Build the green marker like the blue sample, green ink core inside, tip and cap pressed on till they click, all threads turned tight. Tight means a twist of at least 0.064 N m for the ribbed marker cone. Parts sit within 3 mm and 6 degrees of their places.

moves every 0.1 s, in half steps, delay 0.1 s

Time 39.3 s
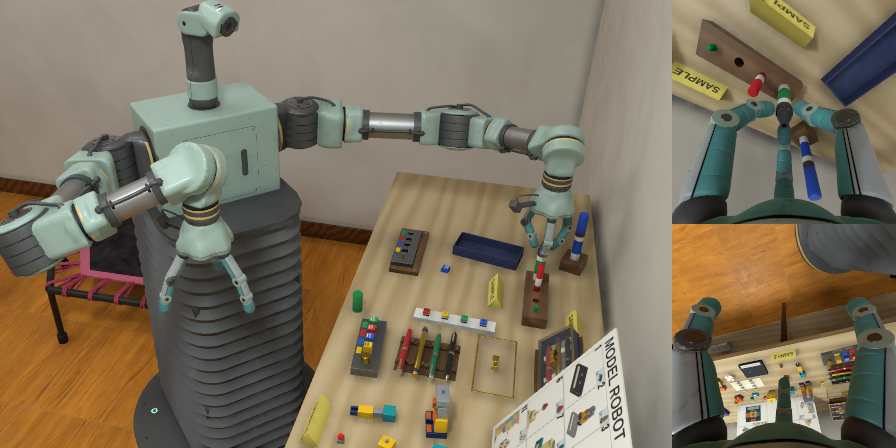C532 R447682491500600500586500551142t500418647i571541647m429541647e382646475 L615708567500600500420500561026t500521647i518489646m482490646e570661620

L497496501500478500500
hold
hold
hold
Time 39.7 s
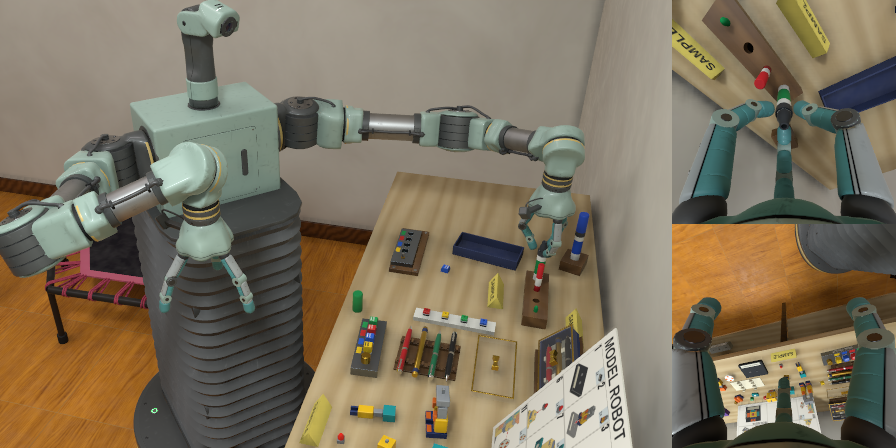C532 R447682491500600500586500551142t500418647i571541647m429541647e382646475 L615708567500600500408500539026t500521647i518489646m482490646e569662619

Lt500495500i496503500m504502500
hold
Lt500494500i496503500m504502500
Lt500494500i496502500m504502500
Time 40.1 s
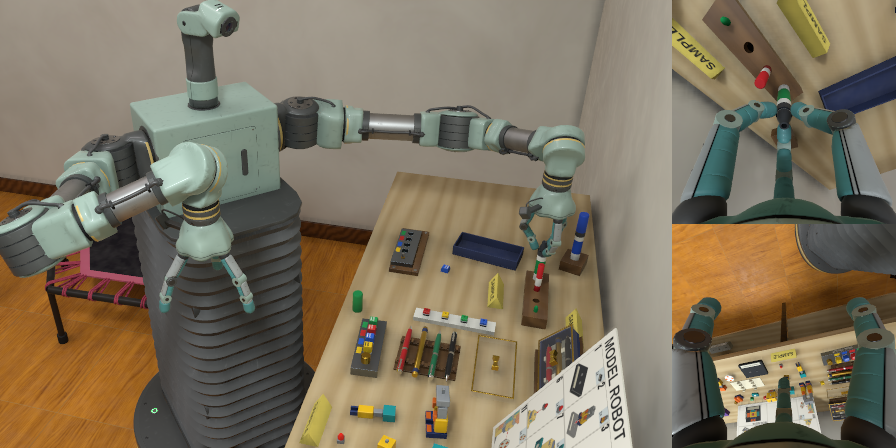C532 R447682491500600500586500551142t500418647i571541647m429541647e382646475 L615708567500600500408500540019t500517647i515491647m485491646e569662619

Lt500495500i496502500m504502500
Lt500499500i495502500m502501500
Lt500496497i495503497m505503497
Lt500492495i490506494m510506494
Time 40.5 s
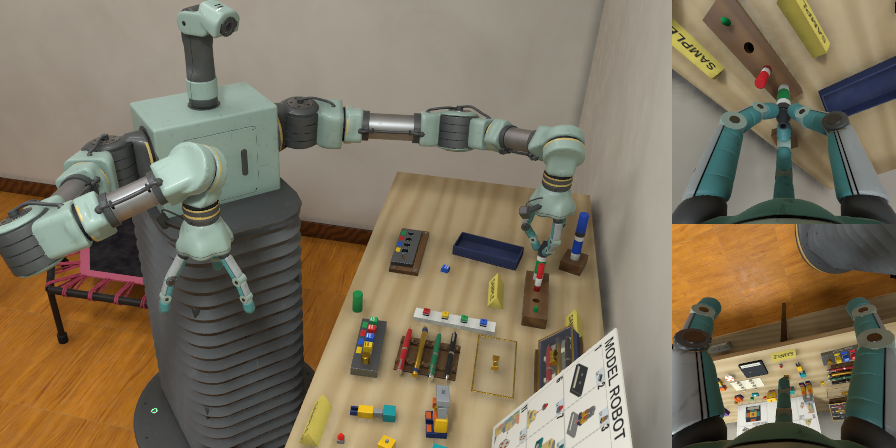C532 R447682491500600500586500551142t500418647i571541647m429541647e382646475 L615707567500600500408500540014t500514647i513493648m486492647e569662619

Lt500488494i487508491m514508492
hold
L495496502
L492494503501500498500t500490495
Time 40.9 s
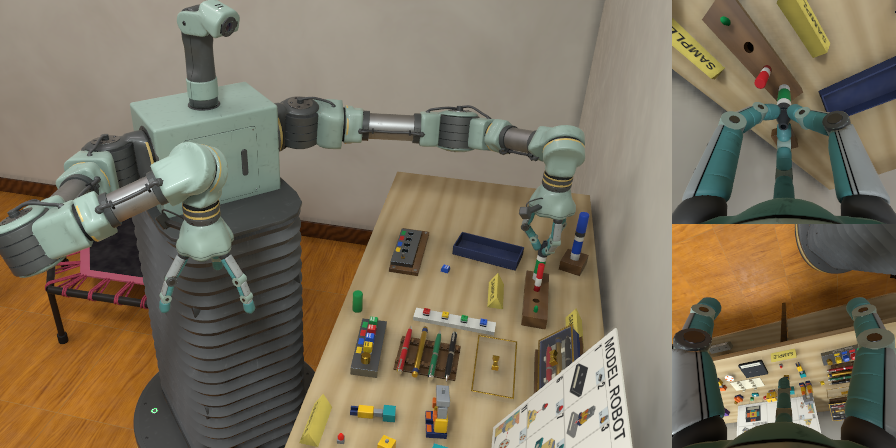C532 R447682491500600500586500551142t500418647i571541647m429541647e382646475 L615708567500600500408500540011t500513646i512493646m487493646e569662619

L491500505
L493508506
L498518506498506499500
L499526506500516500500
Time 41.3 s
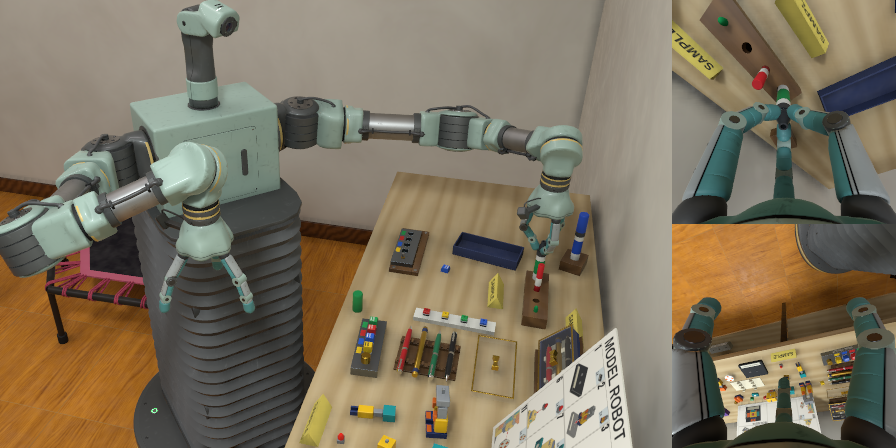C532 R447682491500600500586500551142t500418647i571541647m429541647e382646475 L614708567501600500408501540010t500513646i511494645m488493646e569663621

L501530507500544500500i490506494m512507493
L501530507502582501500i489507494
L502530505504614502500
L502530505504632502500
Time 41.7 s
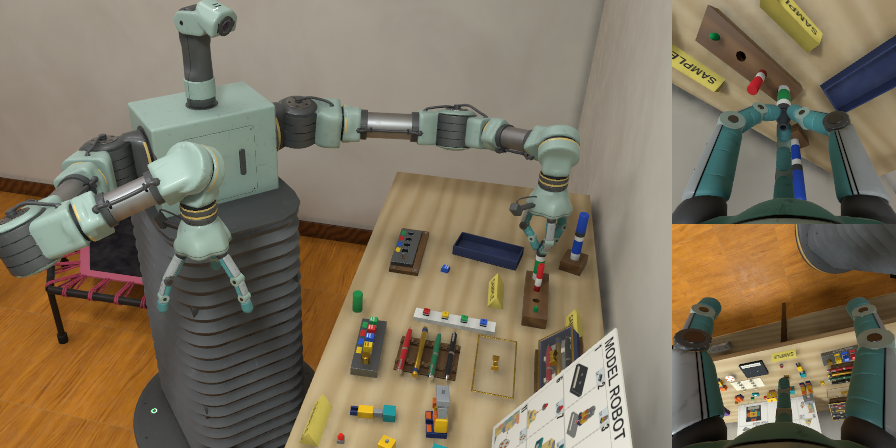C532 R446682491500600500586500551142t500418647i571541647m429541647e382646475 L614708567502600499422502563010t500513646i511494645m488493645e569663622

L502528505506640502500
L502528505506642501500
L502530505506644501500
L502528505504644500500
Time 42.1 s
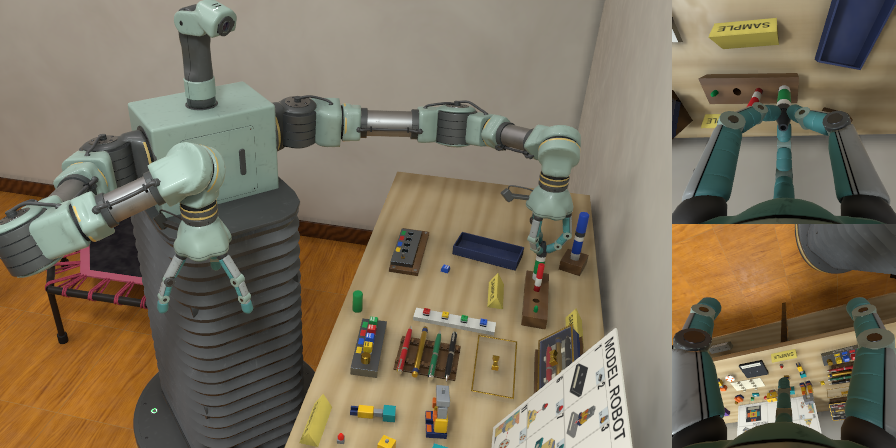C532 R446682491500600500586500551142t500418647i571541647m429541647e382646475 L614708567502600499495501600010t500513646i511494644m488493645e570660622

L501530507504644502500
L501530507504644502500
L501530507506644501500
L502530505506644501500
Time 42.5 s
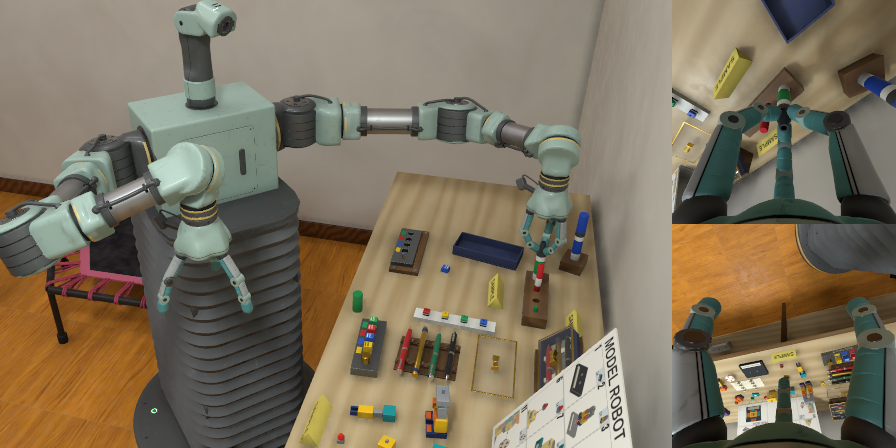C532 R446682491500600500586500551142t500418647i571541647m429541647e382646475 L614708567501600498560501580010t500513646i511494644m488494645e570659622

L502530505506644501500
L502530505504644500500
L502530505504644500500
L500530504504644500500
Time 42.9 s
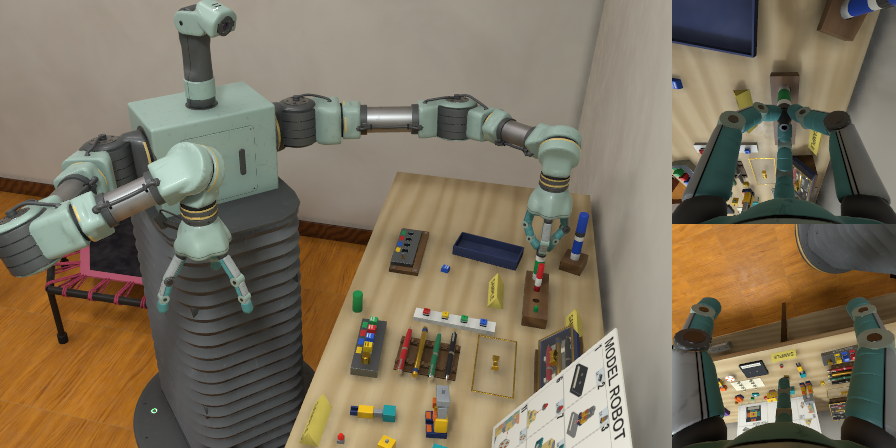C532 R446682491500600500586500551142t500418647i571541647m429541647e382646475 L614708567501600499599499515010t500513646i511494644m488494644e570657622

L499530506504644500500
L499530506504644500500
L499530506504644502500
L499530506504644502500
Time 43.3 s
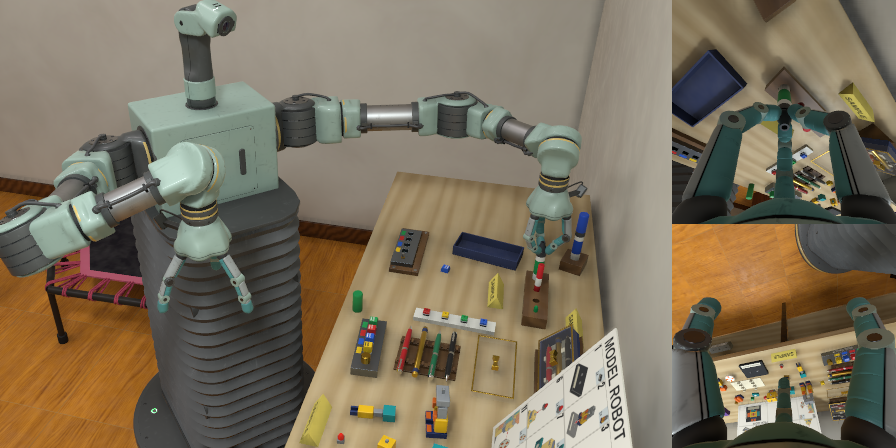C532 R446682491500600500586500551142t500418647i571541647m429541647e382646475 L614708567501600499575498434010t500514646i511494644m488494644e569654622

L499530508504646502500
L499530508504646502500
L499530508504644502500
L499530508504644502500
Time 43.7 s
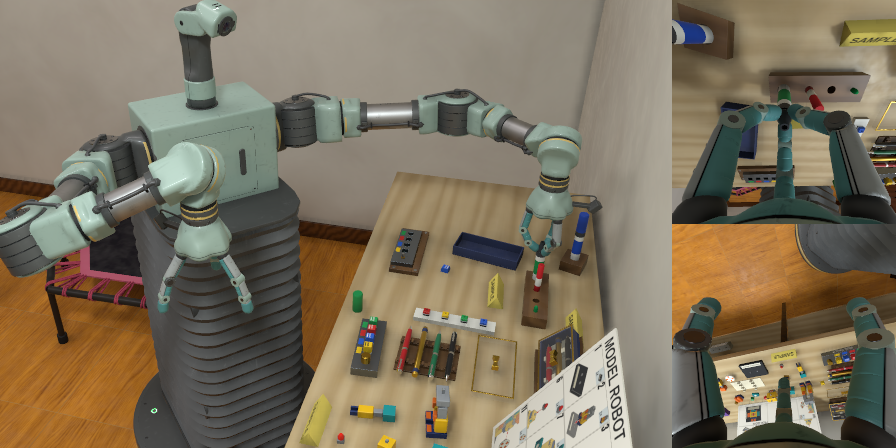C532 R446682491500600500586500551142t500418647i571541647m429541647e382646475 L614708567501600499505499400010t500514646i511494644m488494644e569653622

L499530508504644502500
L500530511504644502500
L500530511504620502500
L500530511504580502500
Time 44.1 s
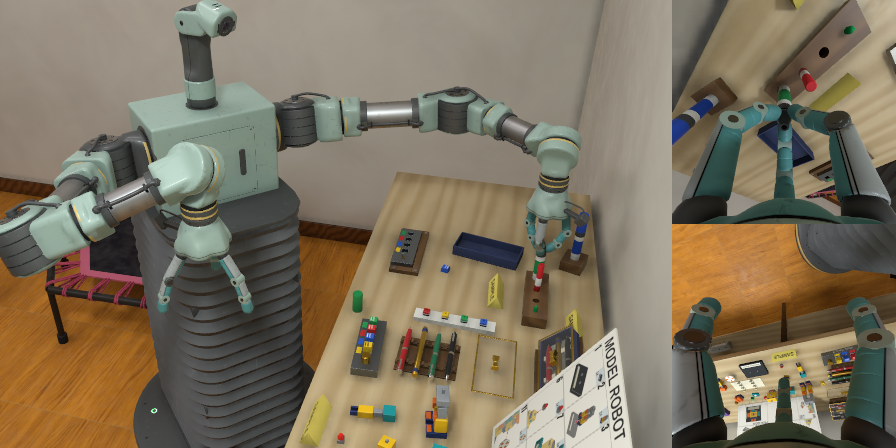C532 R446682491500600500586500551142t500418647i571541647m429541647e382646475 L614708567502600499435500424010t500513646i511494644m488495644e569651623

hold
hold
hold
hold
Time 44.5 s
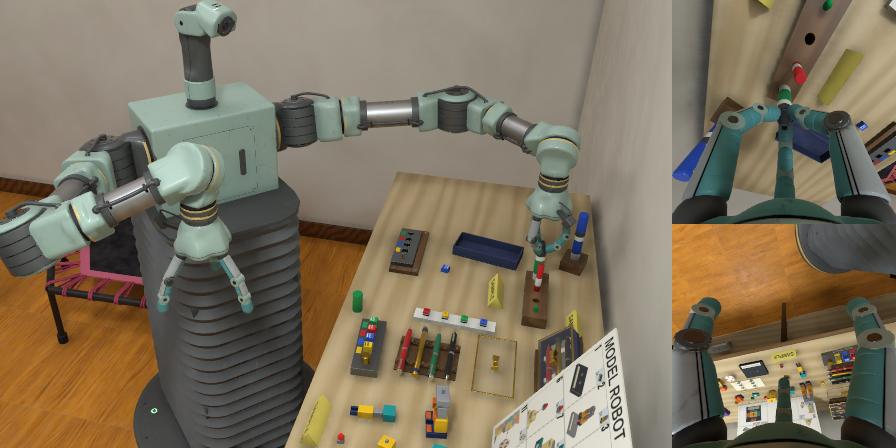C532 R446682491500600500586500551142t500418647i571541647m429541647e382646475 L614708567502600499423501436010t500513646i510493644m487495645e569651623

L498530510503528503500
L498530510503556503500
L498530510503580503500
L500530511503584503500
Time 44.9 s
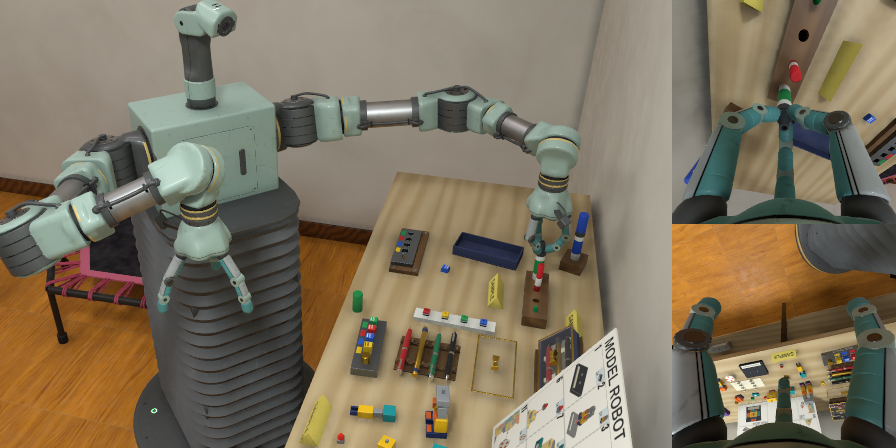C532 R446682491500600500586500551142t500418647i571541647m429541647e382646475 L614708567502600499411501454011t500513646i510492644m486496645e569651623

L500530511503564503500
hold
hold
hold
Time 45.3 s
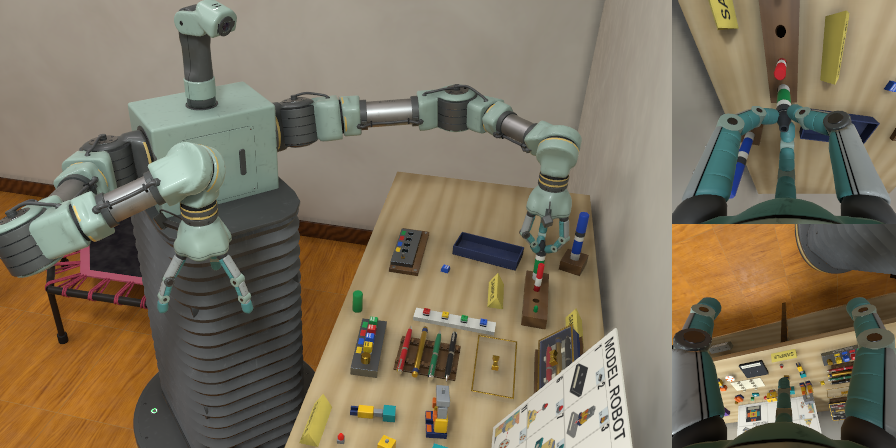C532 R446682491500600500586500551142t500418647i571541647m429541647e382646475 L614708567502600499402501480011t500513646i508490644m485497645e569650623

hold
hold
L499528508504518502500
L501528509504532502500
L500528511504532502500
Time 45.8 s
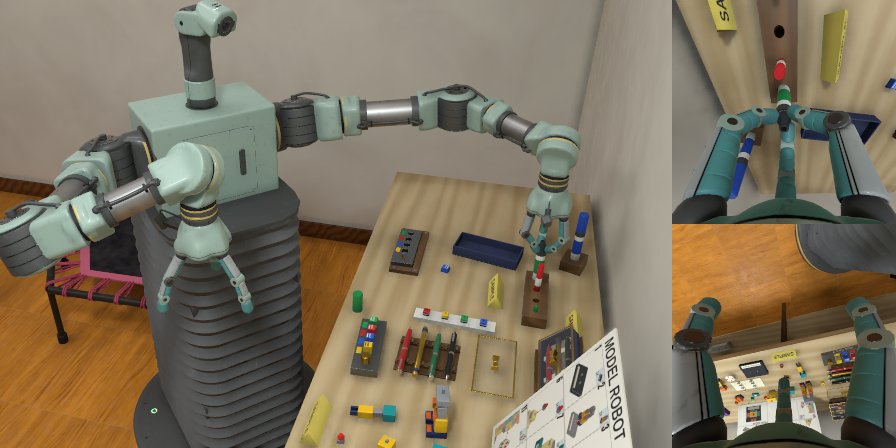C532 R446682491500600500586500551142t500418647i571541647m429541647e382646475 L614708567502600499401502484011t500513646i508489644m485497645e569650623

L500528511503520503500
hold
hold
L499528508
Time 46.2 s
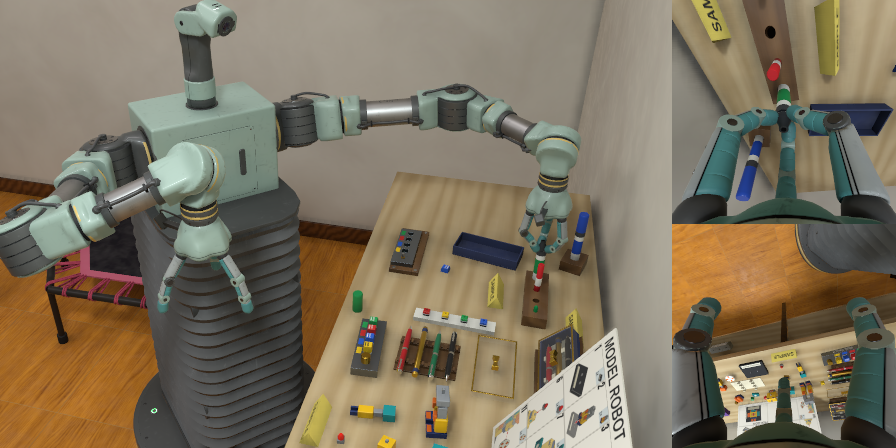C532 R446682491500600500586500551142t500418647i571541647m429541647e382646475 L614708568502600499400502496012t500512645i507488644m484498645e569650623

hold
L499522506503486503500t500495498i496506498m508501497
L498512506503460503500t500500499i499500500m501500500
L498504506501440503500t500502500i501499500m499499500
L497498503501434503500t500503500i503499501m498499500
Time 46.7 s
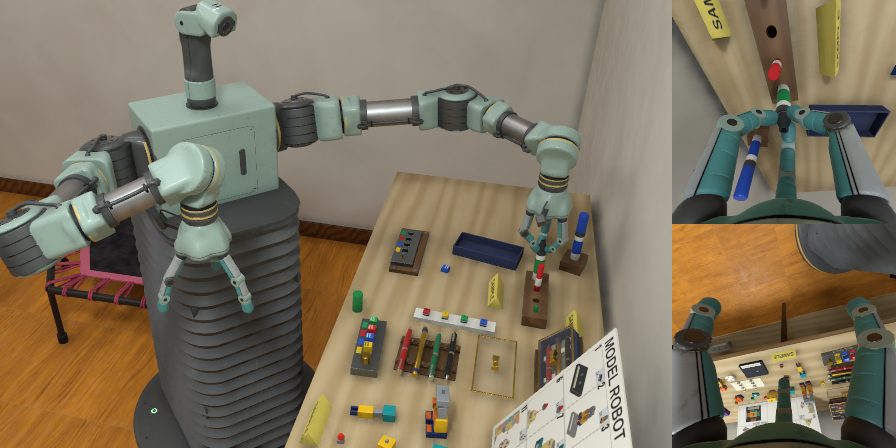C532 R446682491500600500586500551142t500418647i571541647m429541647e382646475 L614709568501600500401501485013t500513645i507488643m483497645e569650623

L497486503499446502500t500504500i504498501m498499499
L497468503500466500500
L494444499i502499500m499499500
L494420493500492500500t500503501i503501501m501497501
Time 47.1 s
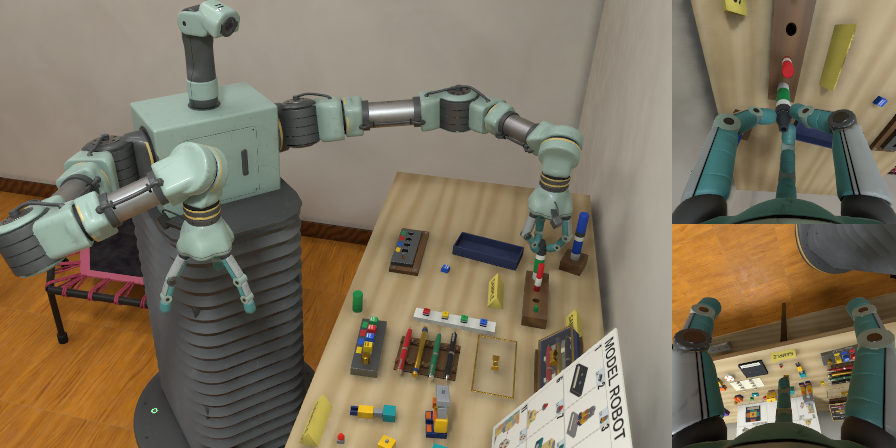C532 R447682491500600500586500551142t500418647i571541647m429541647e382646475 L614707568500600500409500458020t500517645i510486644m481496645e569649623

L488418473500490500500t500503501i505502502m501496501
L483432443500482500500t500503501i506502502m501495501
L476462414500472500500t500502501i505502502
L473490390500464500500
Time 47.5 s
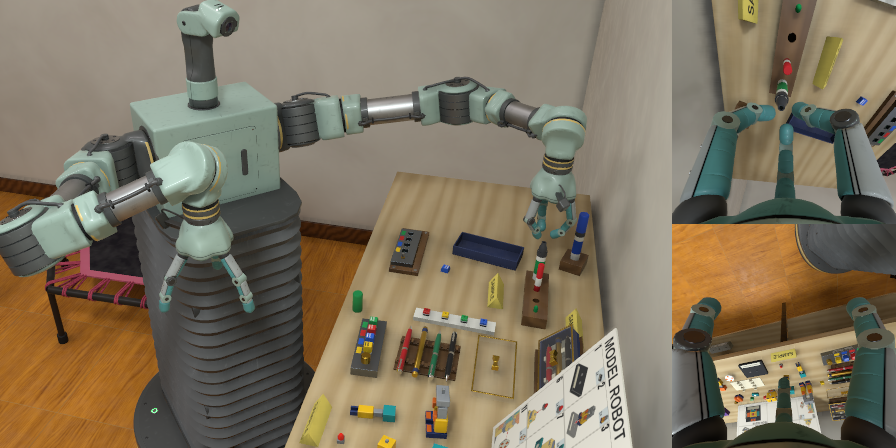C532 R447682491500600500586500551142t500418647i571541647m429541647e382646475 L613695563500600500412500452023t500520646i516488646m482492646e568643616

L471512385500462500500m500499501
L471526390500464500500i501500500m500499501
L475538406500470500500
L480550430501476498500
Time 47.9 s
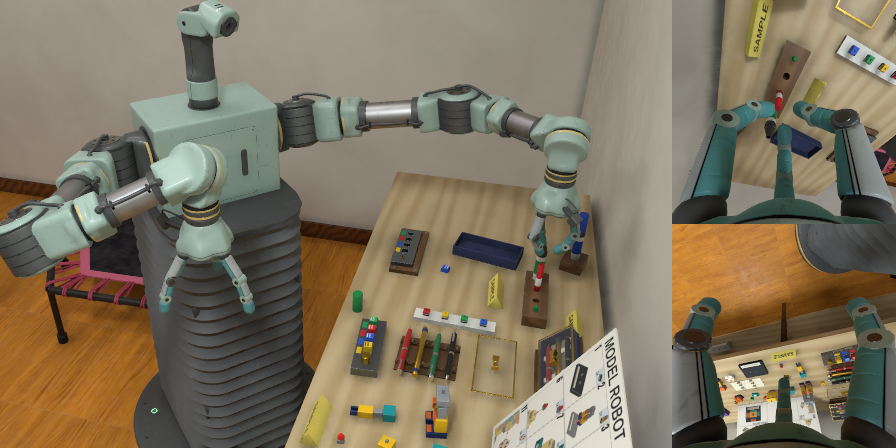C532 R447682490500600500586500551142t500418647i571541647m429541647e382646475 L609697545500600500423500436026t500521647i518489647m482490647e566645600

L487554455499484497500
L491552476
L493540491498496499500
hold
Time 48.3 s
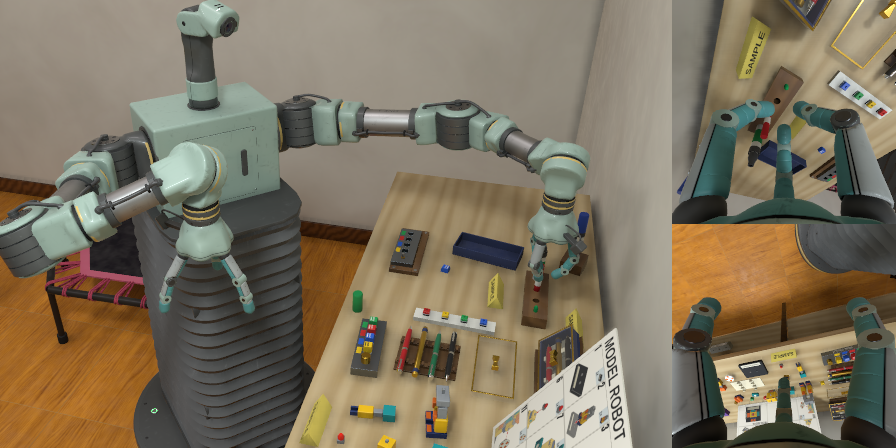C532 R447682491500600500586500551142t500418647i571541647m429541647e382646475 L607705538501600501429501429026t500521647i518489646m482490647e565649595

L496508500
hold
hold
hold
hold
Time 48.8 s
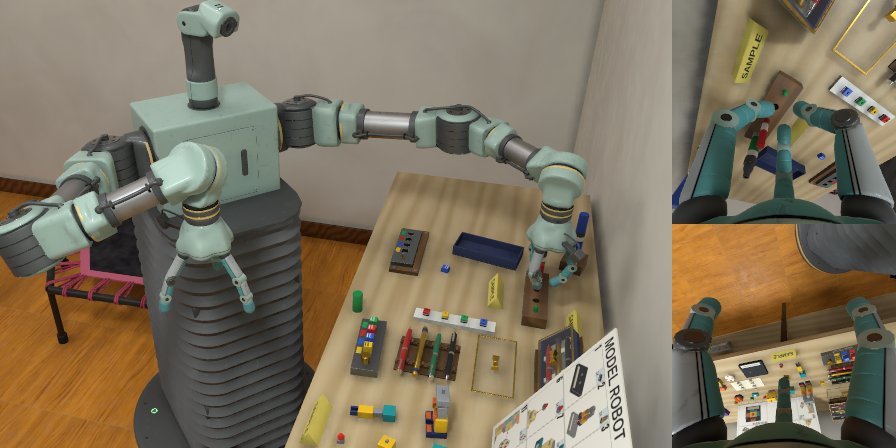C532 R447682491500600500586500551142t500418647i571541647m429541647e382646475 L607708537501600500430500429026t500521647i518489646m482490647e565650595

hold
L495496502
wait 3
L497512503t500497500i497502500m503501500
L497530503t500496498i496503498m505503498
L496554505t500498500i498502500m502501500
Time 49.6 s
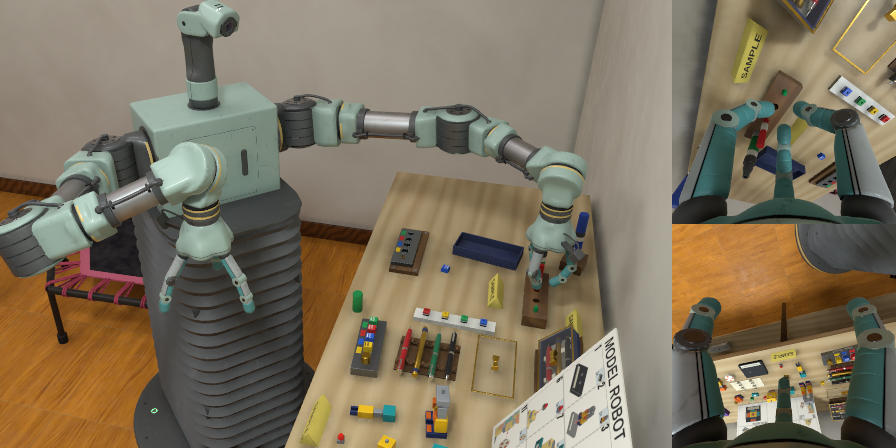C532 R447682491500600500586500551142t500418647i571541647m429541647e382646475 L607709537501600500430501429023t500519647i517490646m483490647e566651595

L496568505t500497499i497502498m504503498
L496568505t500500501i500500501m499500501
L496560505
L495548502
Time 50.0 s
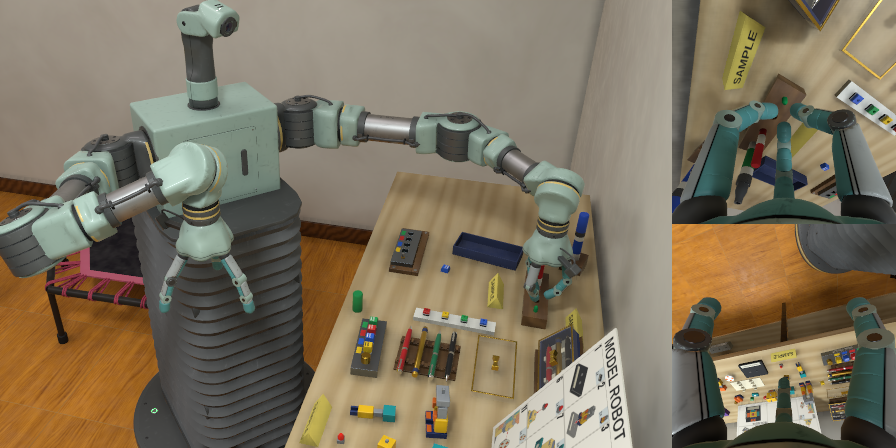C532 R447682491500600500586500551142t500418647i571541647m429541647e382646475 L607719537501600500430501429018t500517646i515492646m486492646e566657596

L495536502t500501500
L496522500
hold
hold
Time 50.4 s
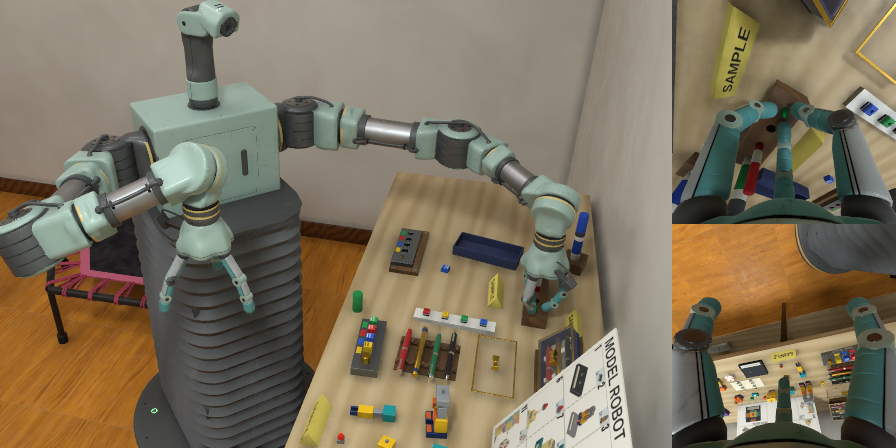C532 R447682491500600500586500551142t500418647i571541647m429541647e382646475 L606726538501600500430501429020t500518646i515491647m485491647e566660596

hold
Lt500496500i496502500m504502500
Lt500495500m505502500
Lt500495500i496502500m505503500
Lt500495500i495503500m505503500
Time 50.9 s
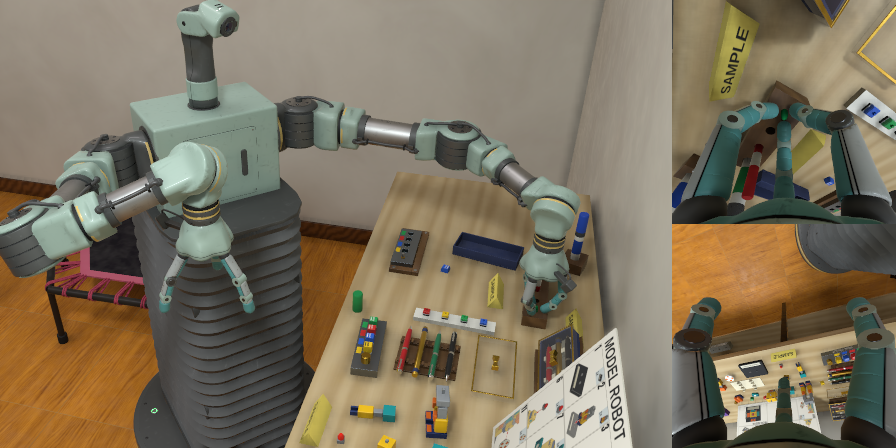C532 R447682491500600500586500551142t500418647i571541647m429541647e382646475 L606726538501600500430501429014t500515647i513492647m487493647e566660596

Lt500495500m505503500
Lt500495500i495503500m505503500
Lt500498499i497502498m503502498
Lt500494496i491505494m508505494
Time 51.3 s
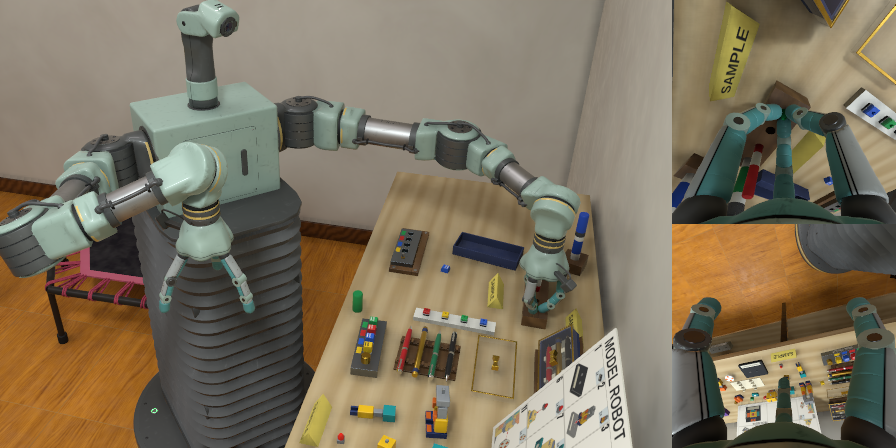C532 R447682491500600500586500551142t500418647i571541647m429541647e382646475 L606726538501600500430501429006t500511647i510494648m491495648e566660596

Lt500490494i487508491m513508491
Lt500489494i486508491m514508491
L497492503
L497478503499500502500
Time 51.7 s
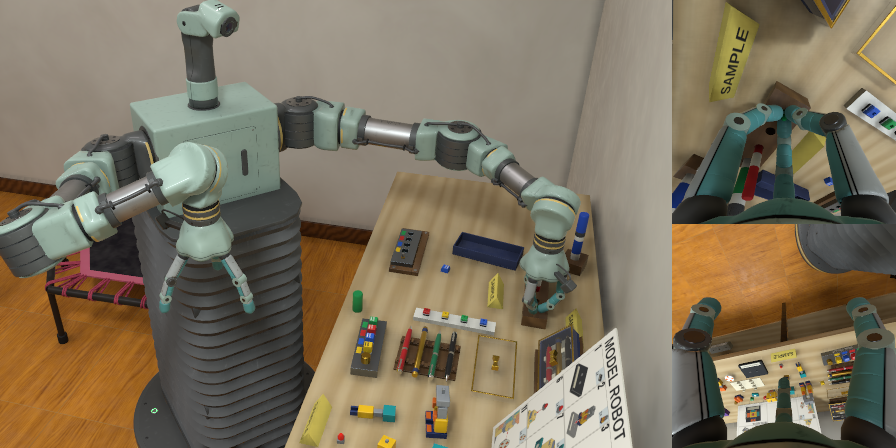C532 R447682491500600500586500551142t500418647i571541647m429541647e382646475 L606726537501600500430501429004t500510646i509495646m492495646e566660596

L497458503
L498432506
L500412515
L505400535
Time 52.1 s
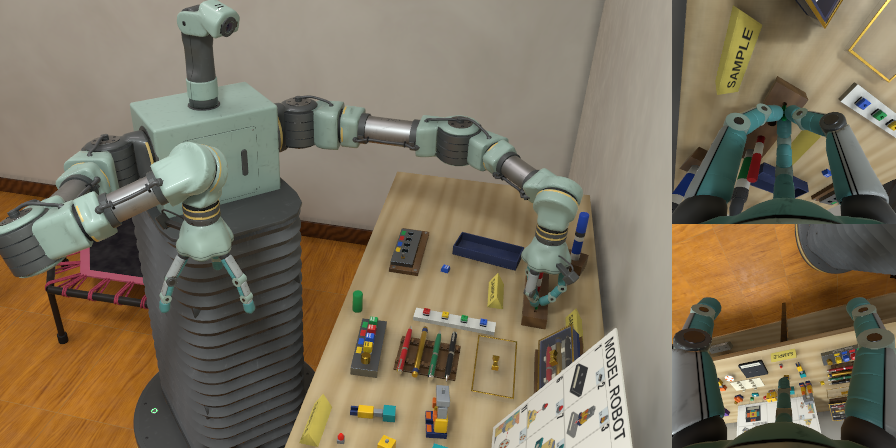C532 R447682491500600500586500551142t500418647i571541647m429541647e382646475 L607718538500600500430500429004t500510646i509495646m492495646e566656597

L510396557
L516400579
L520406594
L523410599
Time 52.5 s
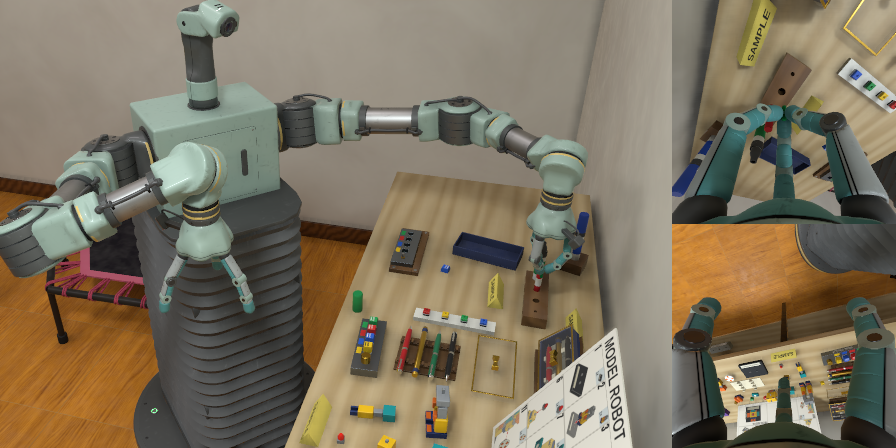C532 R447682491500600500586500551142t500418647i571541647m429541647e382646475 L609704547500600500430500429004t500510646i509495646m492495646e567649603

L523418599
L519442591
L516474579
L509506554
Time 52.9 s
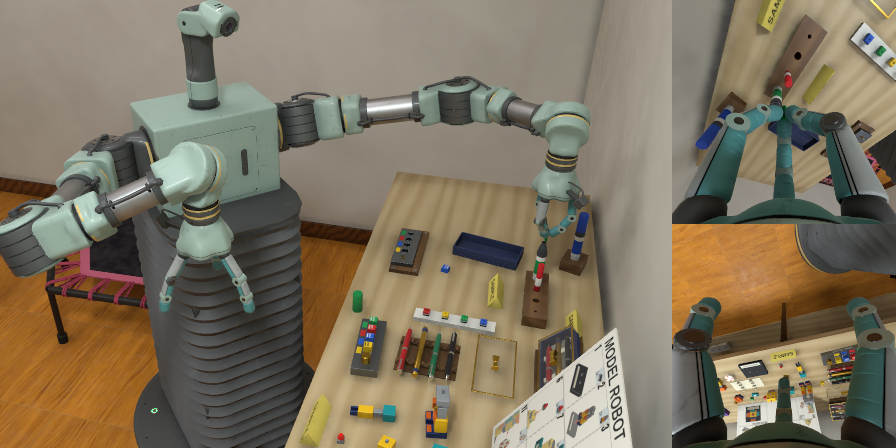C532 R447682491500600500586500551142t500418647i571541647m429541647e382646475 L613692563500600499430499429004t500510646i509495646m492495646e568642617

L504524530
L501524513
hold
hold
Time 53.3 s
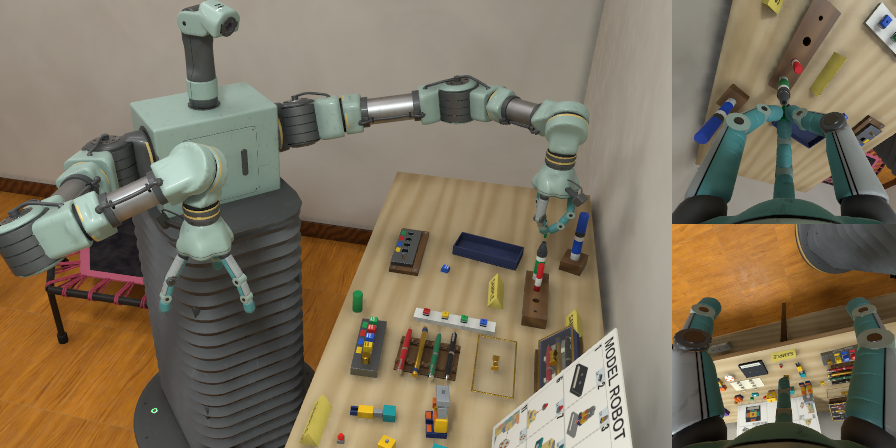C532 R447682491500600500586500551142t500418647i571541647m429541647e382646475 L614696567500600500430500429004t500510646i509495646m492495646e568644621

L496498500
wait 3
L497502501
L497508501i488508492
L497512501
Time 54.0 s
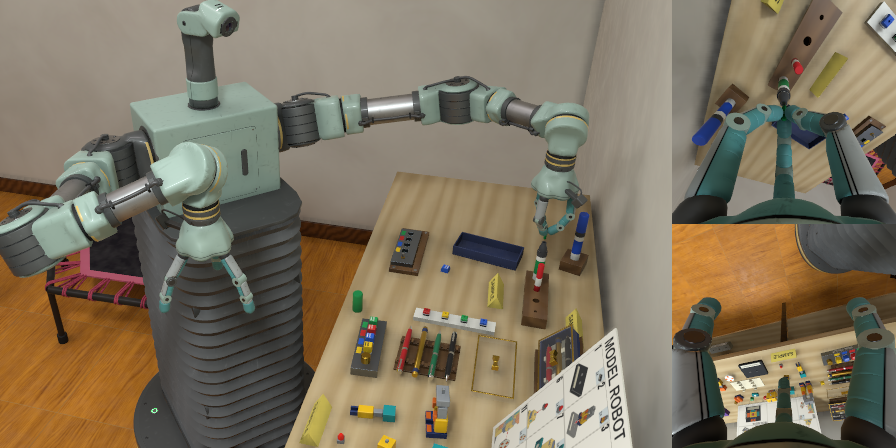C532 R447682491500600500586500551142t500418647i571541647m429541647e382646475 L614696567500600500430500429004t500510646i509495646m492495646e568645621

L497512501
L498512499
L496512498502500501500
L496508498
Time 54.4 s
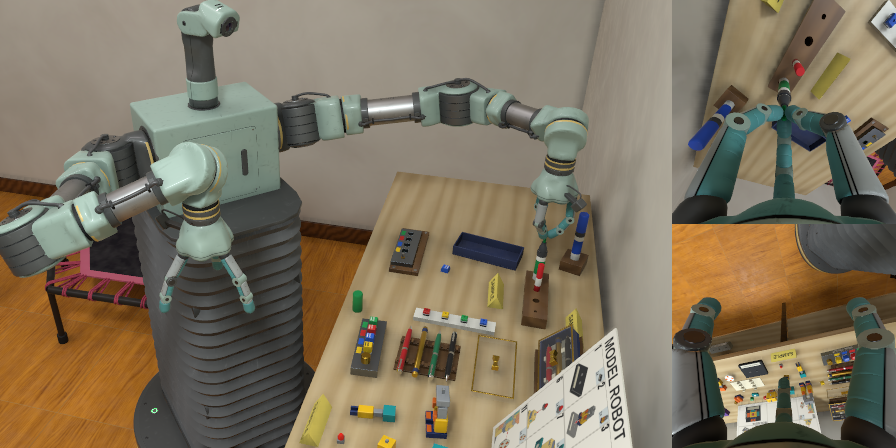C532 R447682491500600500586500551142t500418647i571541647m429541647e382646475 L614699567500600500430500429004t500510646i509495646m492495646e569646621

hold
L497502501
hold
hold
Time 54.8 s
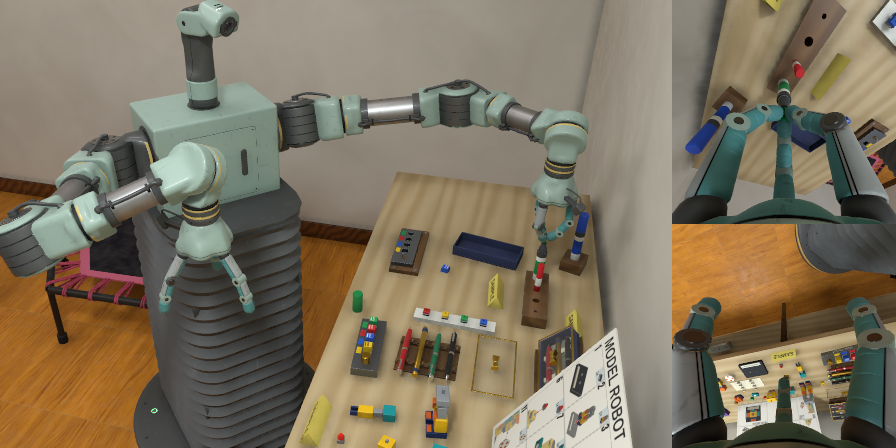C532 R447682491500600500586500551142t500418647i571541647m429541647e382646475 L614700567499600501430500429004t500510646i509495646m492496646e569646620

hold
L497506501
L497512501
L497518501
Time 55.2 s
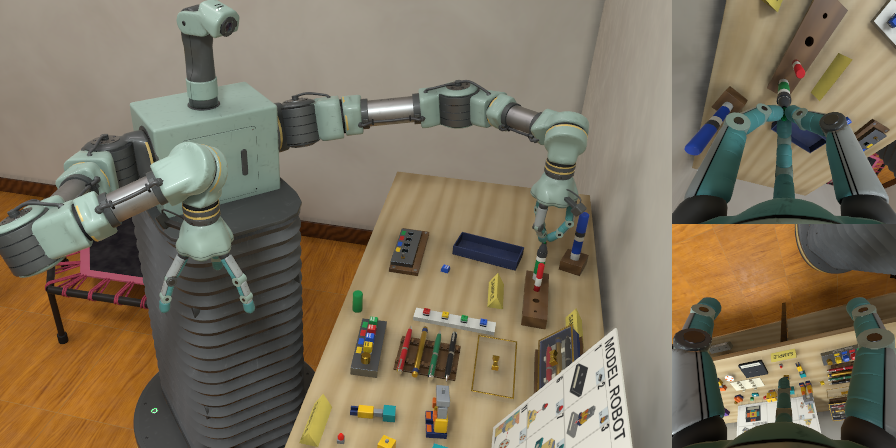C532 R447682491500600500586500551142t500418647i571541647m429541647e382646475 L614700567499600501430500429004t500510646i509495646m492496646e569646620

L497522501
hold
hold
L498510504
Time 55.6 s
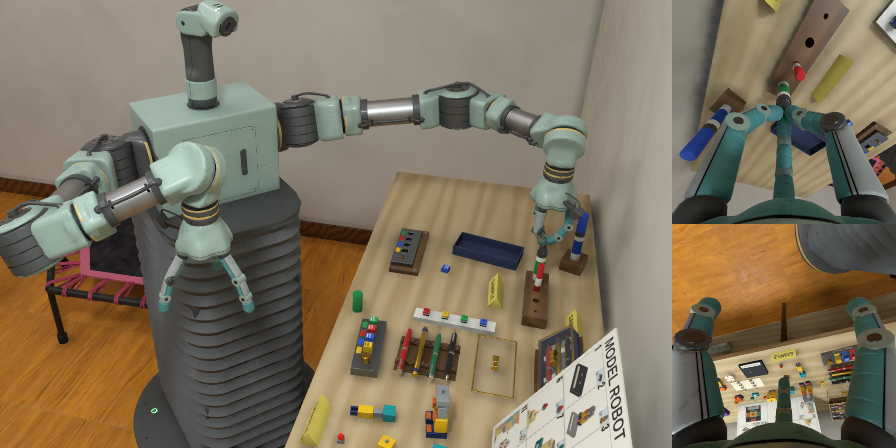C532 R446682491500600500586500551142t500418647i571541647m429541647e382646475 L614702566499600500430500429003t500510646i509495646m492496646e569648620

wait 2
L498506504t500495498i494504497m506504497
L498500504t500501500i499500500m501500500
L499498502t500502500i501499500m499499500
L499494502t500503500i502499500m498499500
L497478501t500503500i503498500m497498500
L495454502t500508500i507496500m492495500
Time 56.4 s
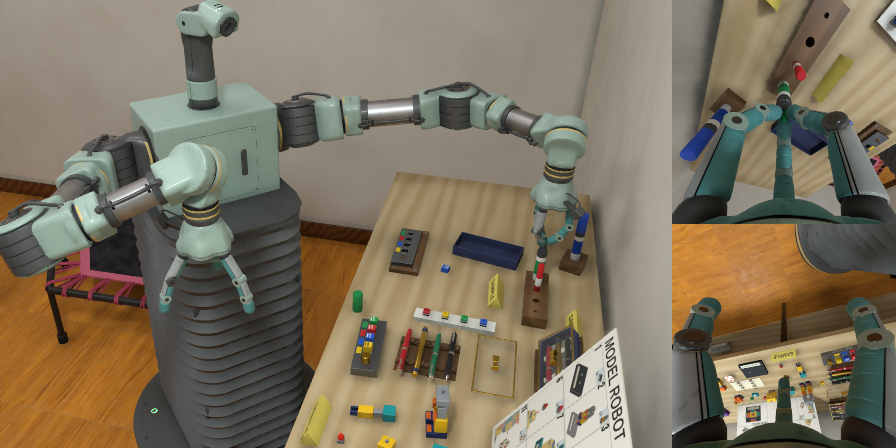C532 R447682491500600500586500551142t500418647i571541647m429541647e382646475 L614702567499600501430500429008t500513646i511494646m490494646e569647620

L483426499499500497500t500511500i510494500m489494500
L467412495
L434424487
L403450482
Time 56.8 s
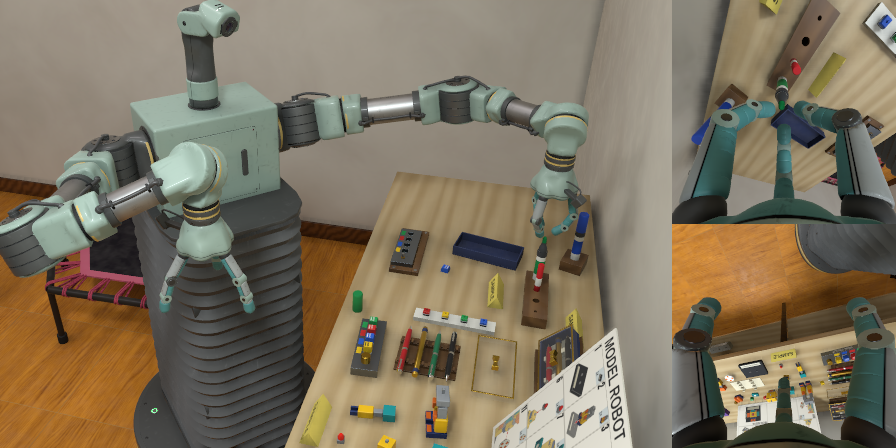C532 R447682491500600500586500551142t500418647i571541647m429541647e382646475 L613694566500600500430500429028t500523646i519489646m481489646e568643621

L378482475
L365504474
L360518472
L358522471
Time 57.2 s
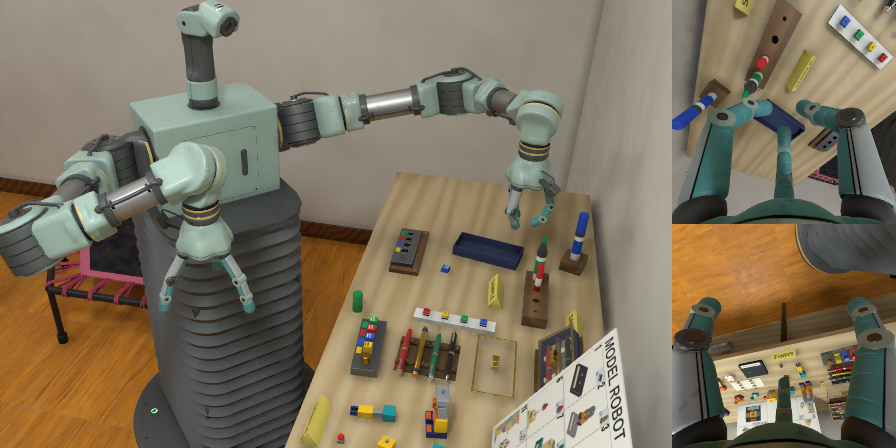C532 R447682491500600500586500551142t500418647i571541647m429541647e382646475 L594689562501600500430501429032t500524646i521488646m479488646e568643627

L358524471
L358524471
L358524471
L360522472
